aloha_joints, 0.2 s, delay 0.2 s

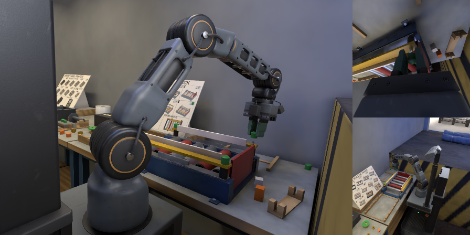R joints 21 27 82 0 78 -6, 508 -170 144, -13 4 -99, -26 -97 -1, 21. Torso joints 434. Base. Camera -223 -362 299, 79 59 -17, 60 -80 6
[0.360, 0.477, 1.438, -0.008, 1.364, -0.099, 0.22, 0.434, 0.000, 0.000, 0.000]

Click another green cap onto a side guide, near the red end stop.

[0.358, 0.484, 1.439, -0.011, 1.355, -0.095, 0.00, 0.434, 0.000, 0.000, 0.000]
